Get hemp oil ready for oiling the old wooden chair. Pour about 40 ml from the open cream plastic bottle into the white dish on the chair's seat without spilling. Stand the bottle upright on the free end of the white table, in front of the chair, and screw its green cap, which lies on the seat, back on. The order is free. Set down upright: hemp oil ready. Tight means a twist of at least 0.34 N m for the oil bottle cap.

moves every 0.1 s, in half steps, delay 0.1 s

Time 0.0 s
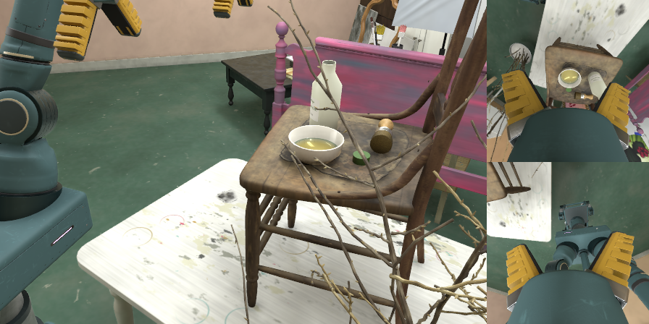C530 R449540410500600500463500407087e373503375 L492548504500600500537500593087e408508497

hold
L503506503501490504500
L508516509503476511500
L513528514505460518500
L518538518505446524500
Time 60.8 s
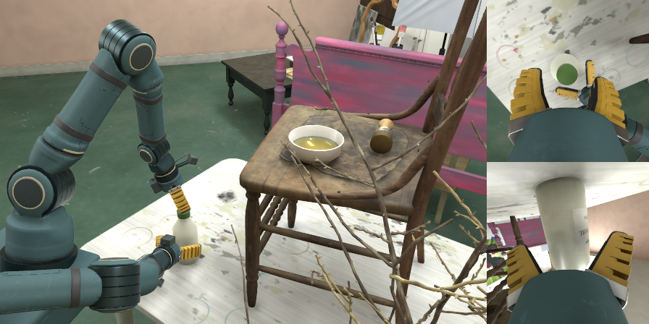C530 R447724522531531590405500533087e435656413 L450688532530595507534496406066e432563497

R479478438 L514444517e442466491
R487486459 L510464509
R494494479 L507482506
hold
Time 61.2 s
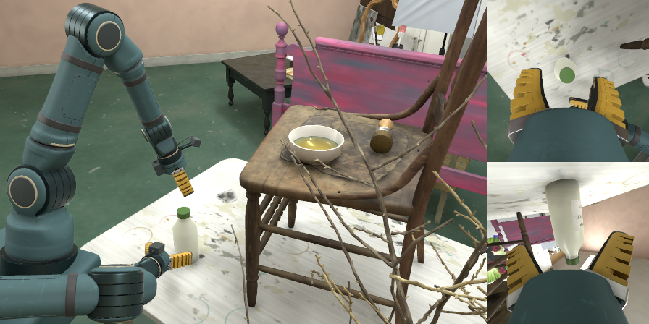C530 R442720509531531590405500533087e439650402 L453676535530595507534496406066e418555497

L500502500
hold
hold
hold
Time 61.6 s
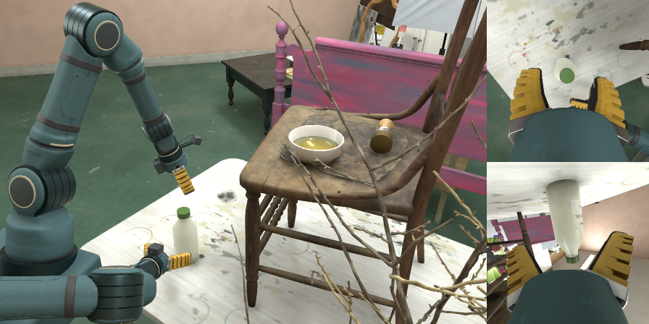C530 R442719508531531590405500533087e439649401 L453676535530595507534496406066e418555496

hold
hold
hold
hold
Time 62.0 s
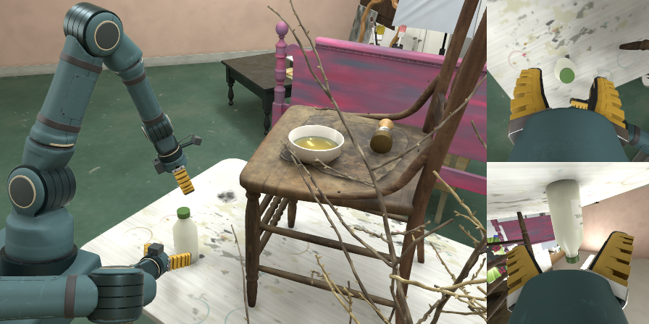C530 R442719508531531590405500533087e439649401 L453676535530595507534496406066e418555496

hold
hold
hold
hold
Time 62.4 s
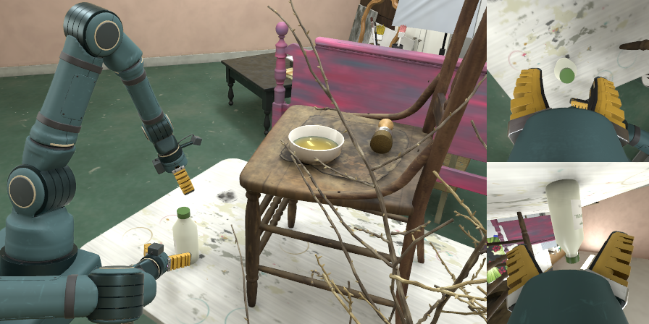C530 R442719508531531590405500533087e439649401 L453676535530595507534496406066e418555496

hold
hold
hold
hold
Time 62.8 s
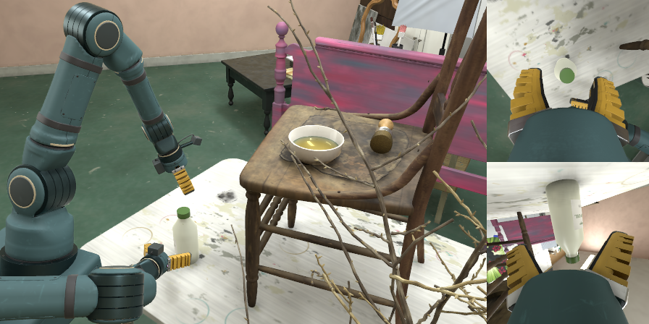C530 R442719508531531590405500533087e439649401 L453676535530595507534496406066e418555496

done
